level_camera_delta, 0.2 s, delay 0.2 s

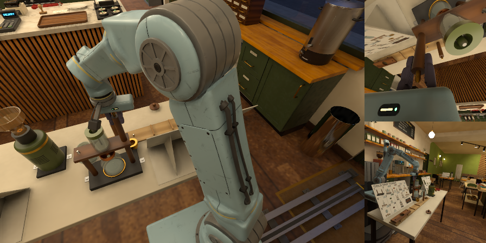R -226 424 390, 0 100 0, -98 0 -22, 20. Base. Camera 697, 0 74 67, 100 0 0

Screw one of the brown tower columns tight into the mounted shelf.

R503500508499601499480 B500500500
